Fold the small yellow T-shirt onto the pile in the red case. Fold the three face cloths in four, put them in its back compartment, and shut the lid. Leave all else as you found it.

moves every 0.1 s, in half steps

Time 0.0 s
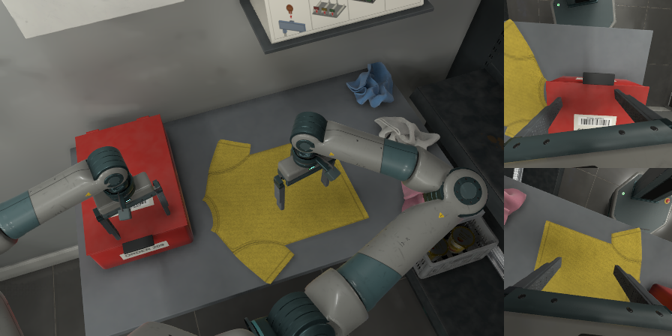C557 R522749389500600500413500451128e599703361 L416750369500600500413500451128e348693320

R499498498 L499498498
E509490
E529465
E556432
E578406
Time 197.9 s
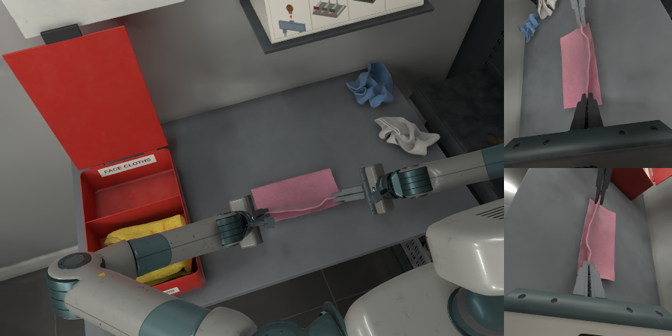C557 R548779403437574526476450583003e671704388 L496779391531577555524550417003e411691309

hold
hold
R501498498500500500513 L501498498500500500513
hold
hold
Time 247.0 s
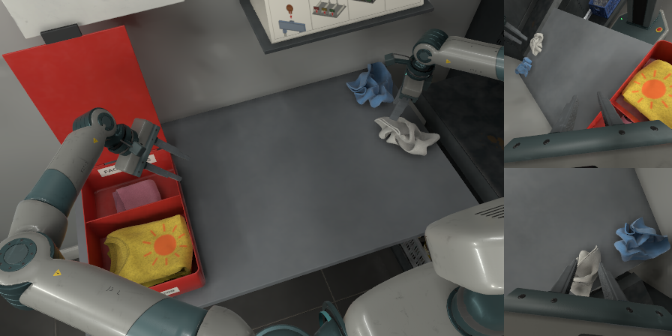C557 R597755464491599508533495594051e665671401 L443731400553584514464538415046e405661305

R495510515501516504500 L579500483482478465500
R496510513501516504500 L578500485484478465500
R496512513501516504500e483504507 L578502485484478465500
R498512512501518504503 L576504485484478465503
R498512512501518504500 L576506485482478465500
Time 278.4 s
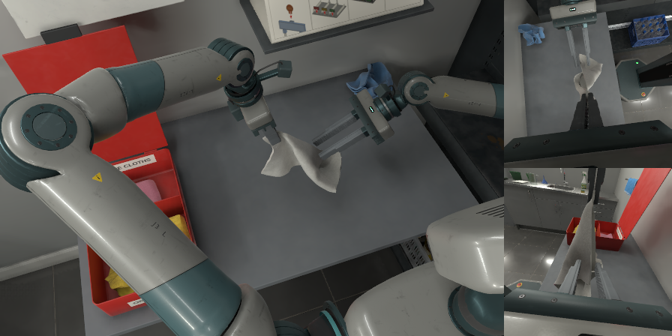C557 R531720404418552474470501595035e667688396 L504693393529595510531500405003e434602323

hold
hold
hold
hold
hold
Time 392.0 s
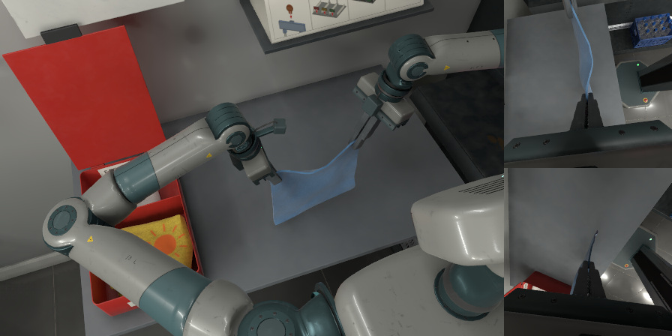C557 R552714402472596492554509416003e656653410 L504720383532594512532501405003e413676331

R501520482487530502500 L483478495492502519500
R500516485491522503500 L487482496493502515500
R500508492493512502500
L497494497
hold
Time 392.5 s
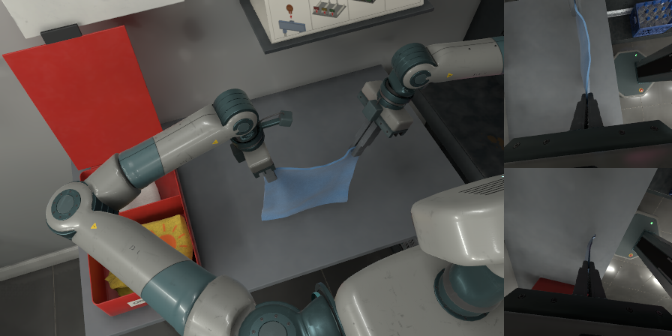C557 R553718400469595490541504409003e658655409 L501717383523597508532500405003e415672336

R499498497
hold
hold
hold
hold
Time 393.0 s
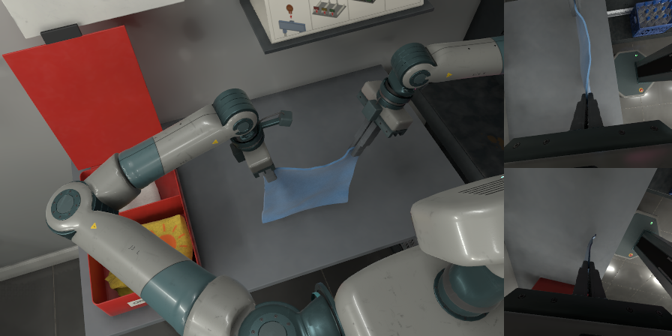C557 R552718400469595490541503409003e658655409 L501717383523597508532500405003e415672336

hold
R499498496500502500500
hold
hold
R501498498 L501498498500502500500
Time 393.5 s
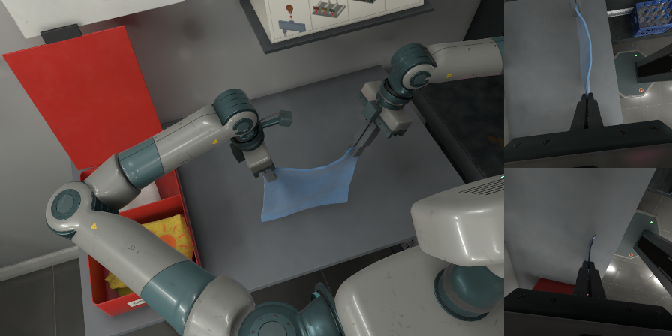C557 R552717399469595490540503408003e658655409 L501717383523597508532500405003e415672336

hold
hold
hold
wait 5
R498508506 L497508503
R498518514 L494518513
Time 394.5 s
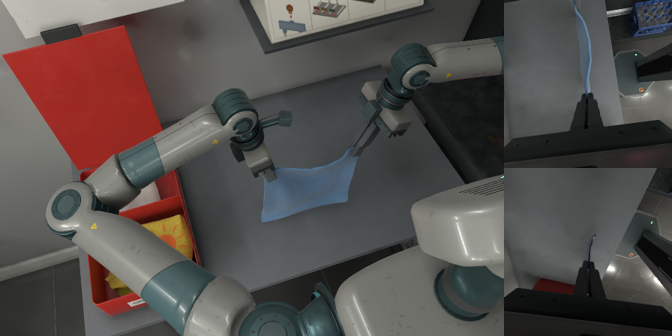C557 R552718400469595490540503408003e658655409 L501718383523597508531500405003e415672336

R494534525 L489534524
R491540535 L487542534
R490544541 L486546538
R488544545 L485542541500500500500
R486542544500500500500 L485540543
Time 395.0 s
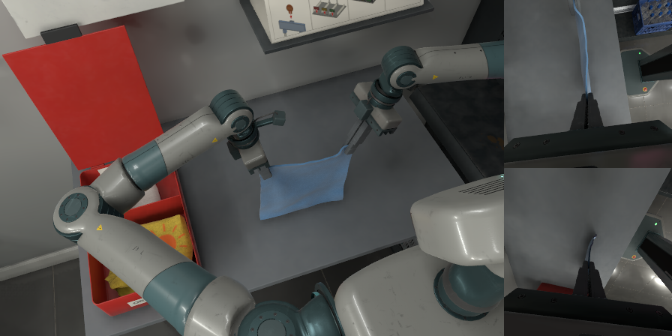C557 R550727408469595489540503409003e656661410 L498727391523597507531499405003e416677336

R485538548 L483538547498500499500
R485536550498502499500 L483536549
R485536550 L483536549498500499500
R483536549498502499500 L485536550
R483534549498500499500 L485536550498500499500
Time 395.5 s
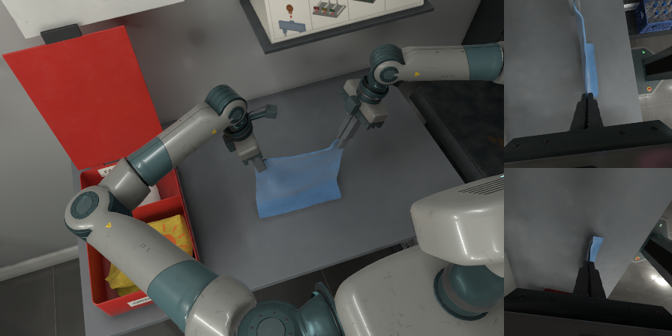C557 R546735419470594488540501408003e651666412 L495735402524597505531497405003e419681339

R485536548 L485536550
R485538548 L483538547500500500500
R486540546 L484540545
R484542545e467518506 L484542545e518512516
R484542545504502499500 L486542546504500501500
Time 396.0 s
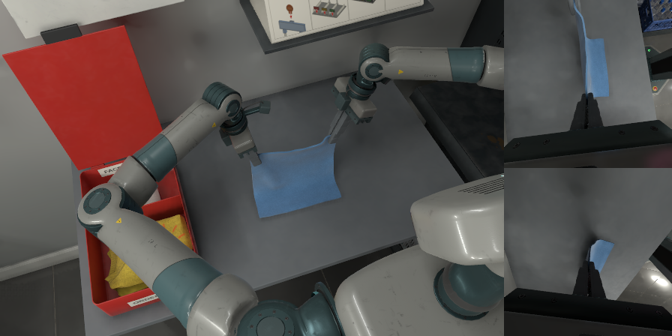C557 R543743429470594487541500409003e645671413 L491743412524597504531496405003e423685342

R486544546 L486544546
R486544544 L486544544
R486544544502500501500 L485544543
R486542546504500501500 L485544543504500501500
R486544546506500502500 L485544543506500502500
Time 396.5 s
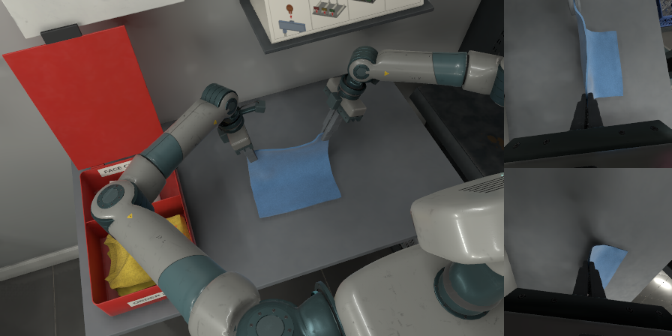C557 R540754440470595488540502409003e638676414 L488754423524597506531498405003e427688346

R486542546 L485544543506500502500
R485542541506502502500 L487542542506500502500
R489536534 L489536536
R492526527504502501500 L492526527503500503500
R495512515504500501500 L495512515504500501500
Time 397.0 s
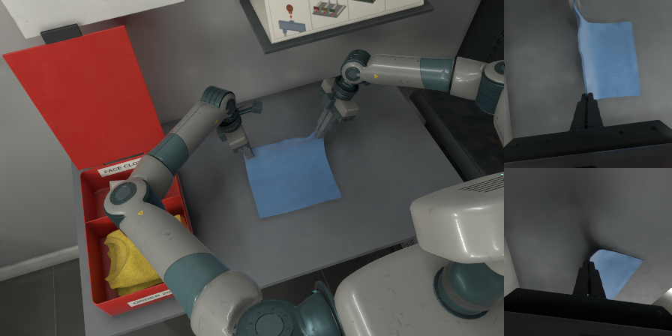C557 R537762448469595491540505408003e632681414 L485762431523597508531501405003e431692349

hold
L498498499502500501500
L501498498
hold
hold
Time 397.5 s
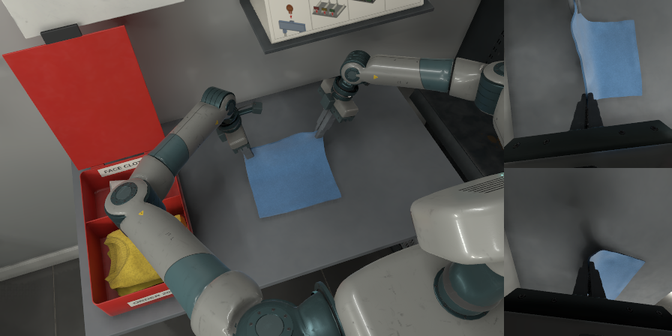C557 R537763449469595492540506409003e632681414 L485763432523597509531502405003e432692349

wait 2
R501498498
hold
R501498496 L501496496
R504494489 L503492490
R506488479 L506488481502502501500
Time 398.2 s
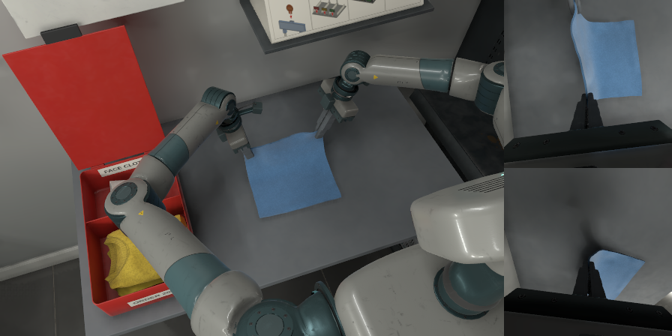C557 R537763448469595492540506409003e632681414 L485763432523597509531502405003e432692349

R510482468502500501500 L508482469504502501500
R513480458 L511480457506502502500
R513482450501500503500 L515480452506502502500
R514484448501500503500 L515484450506502502500
R516490448505500504500 L515490452508502502500
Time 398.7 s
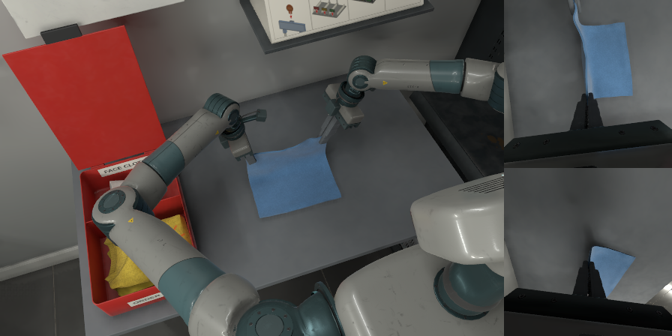C557 R539759440468595493540507409003e639679413 L487759423521597513530506405003e426691343

R515494450507500504500 L515496452510502503500
R515502450511502505500 L514502454513502504500
R515506450515502507500 L514506454517502505500
R515512450517500507500 L512510454520504504500
R515514452519500508500e538510486 L512514454520504504500
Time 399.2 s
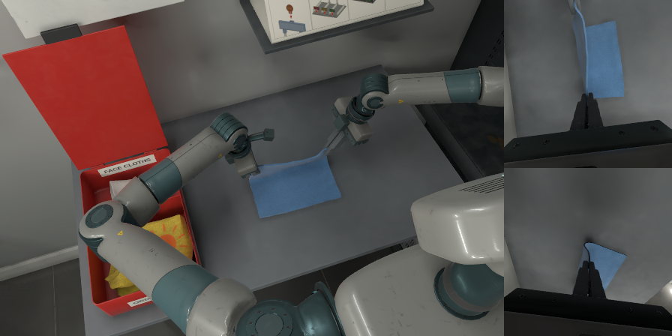C557 R543760430464593502539517410003e648680411 L490760414518596523528517406003e421693336

R513516452518500510500 L514516456520502504500
R512518455518500510500 L513518458519502506500
R511522457518500510500 L512522462521502506500
R512526460520500508500e529550475 L511526464521502506500
R512530462520500508500e531568468 L511532464521502506500
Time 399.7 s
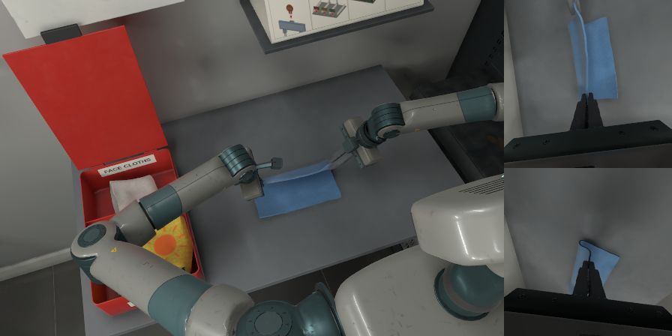C557 R545764421459590513538530412003e656685407 L492764406515593535526530408003e417699327

R511534464520500508500e531582459 L511534466522500505500
R509536469520500510500e531588453 L509536469520500504500
R507538471518500510500e524588451 L508538473518500503500
R508542475517502507500e522586450 L507542477515502505500
R506544479513502506500e518580449 L507544477515502505500
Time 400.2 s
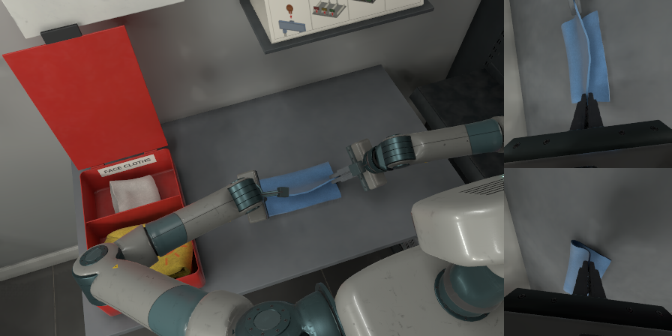C557 R547773414453585526536545418003e662703397 L494773399512587548524544414003e416707319

R505540483511502505500e514568454 L505538483
R504530489510500503500e509552463 L504530489510500503500
R502518492e505532476 L502518492
R501508496504500501500
hold
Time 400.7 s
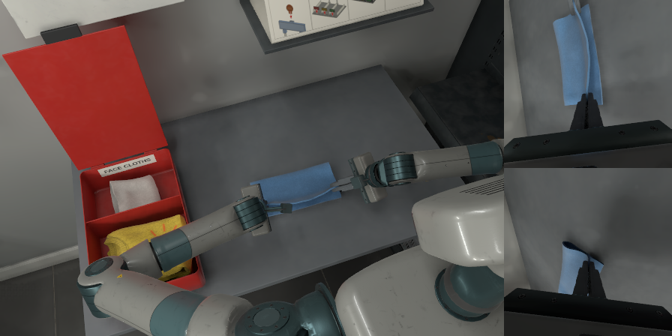C557 R548779412452582531534550420003e665713390 L495779397511584553523550416003e417712315

hold
hold
R501498498500500500513 L500498500500500500513
hold
hold
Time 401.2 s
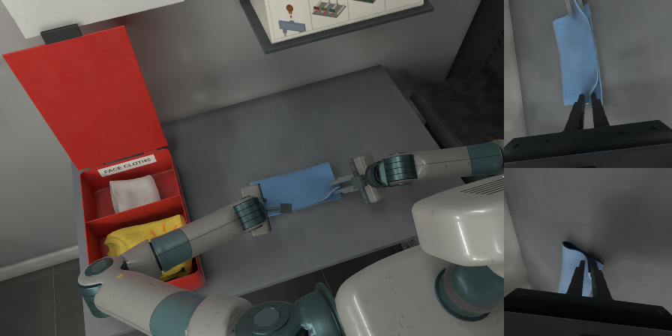C557 R548779412452582531534550420016e665713390 L495779397511584553523550416016e417711315

L501498498
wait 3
R518496501e516504488 L480496492
R538494505500500500503e537504476 L459494483500500500503
R560486514497498497500e554498467 L449486482496504501500
R569474521495494496503e558476476 L457476485489508501503
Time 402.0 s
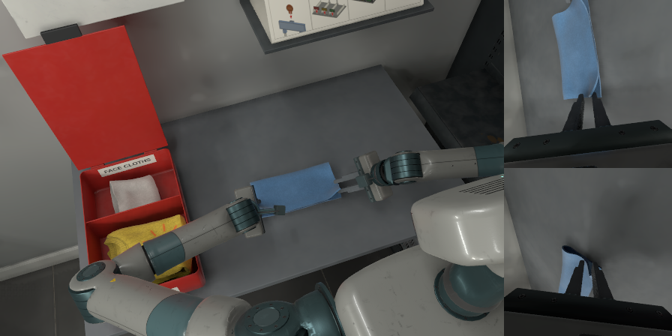C557 R551779412452582531534550420019e670714387 L491779396511584553523550416019e414709311

R569456528489490495500 L471456491482514503500
R564440530483488493503 L485440493475518505503
R558434530481488492500 L495434496475522507500
R553442525483490493500 L501440496476524509500
R550454522487490494500 L511450499479528512500e512446564
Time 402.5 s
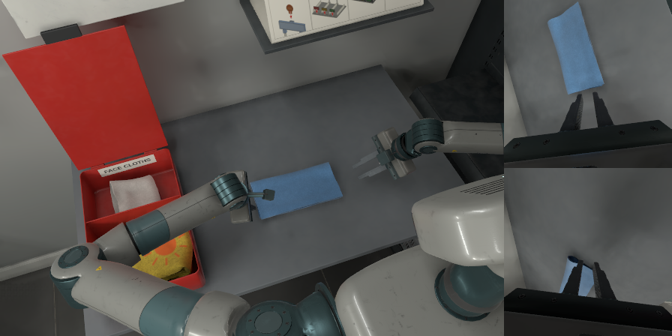C557 R566768419454587518543539419025e680700387 L486768394513592537509537407025e410696317

R548464521489492495500 L524456505483532516504
R545470522491492495500 L538460514486536519500
R544476522492494498504 L549464519486538519500
R542478521492494498500 L557466524488536519500
R540480519492494498500e515470500 L565470528488536519504
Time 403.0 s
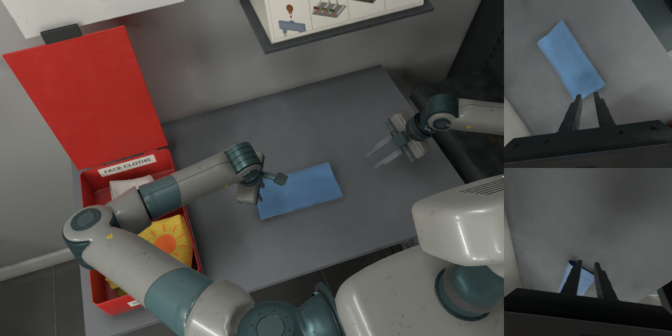C557 R575762423456589510548533419029e685692387 L492760397510596525484526405029e417687334

R540480519493494496500 L570474530488536519500
R539482516493494496500 L572476533488536519500
R535482515493494496500 L572480533488536517500
R535484515493494496504 L568484531488536517504
R533482516495494496500 L565490528489536515500
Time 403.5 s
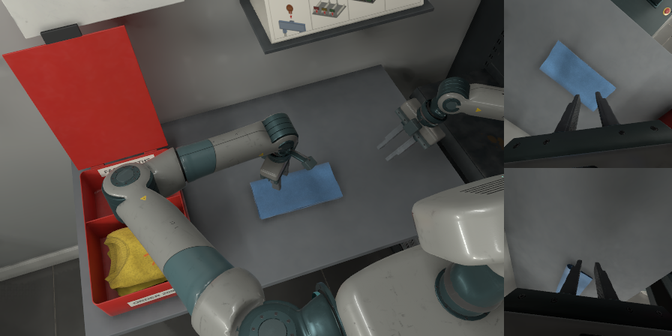C557 R584758428458591502553526419033e687687387 L509755404501599513453512412037e434682354

R531482516495494496500 L561492527490538514500
R529482515 L559498525489538509500
R527484515497496497503 L556502523489540507500
R527484515497496497500 L556508522489540507500
R527484513497496497500 L556510521490540505503
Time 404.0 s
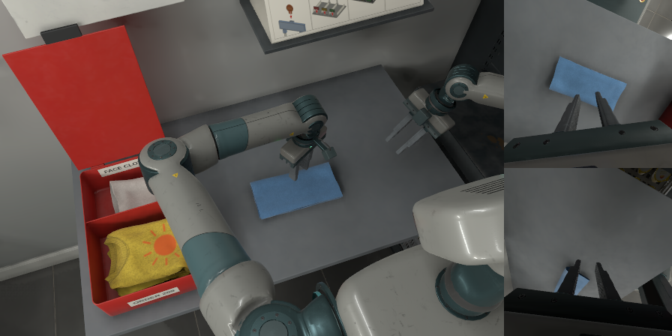C557 R591755432460592498556523421036e689685386 L522755410495600505430501429037e450680366

R527484515497496497500 L558514522490540505500
R525484514 L556518521490540505500
R523484513496496499500 L556522521492540506500
R524486511497496497504 L556524521492540506500
R521486513497496497500 L558528522492540506500
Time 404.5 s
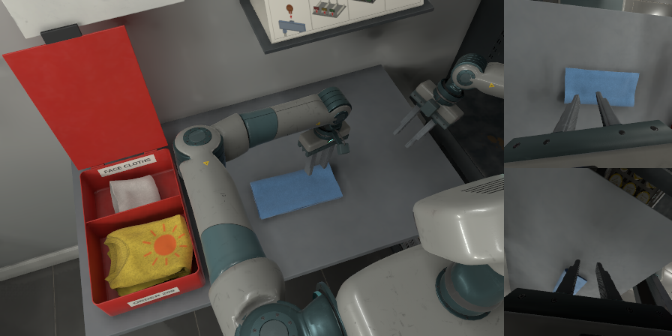C557 R596752435461592495559520421039e689683386 L533759415492600500413493451040e466680374

R519488512497496497500 L556532521490540505500
R515490511 L545530516492534504500
R511492505 L534522513495526503500
L519512506
hold
